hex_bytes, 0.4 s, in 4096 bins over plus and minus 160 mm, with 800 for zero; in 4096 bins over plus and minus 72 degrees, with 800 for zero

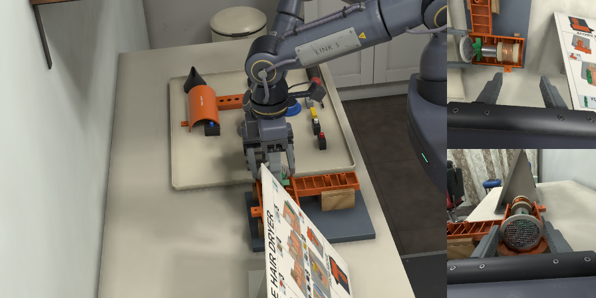R 21 968 1268, 7 14 -99, -100 0 -7, 69. L 20 843 1119, 0 100 0, 7 0 -100, 60. Base. Camera 1810, -5 58 81, 100 9 0

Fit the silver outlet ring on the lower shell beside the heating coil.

8008008008008008003B8800800800800800800745800800800
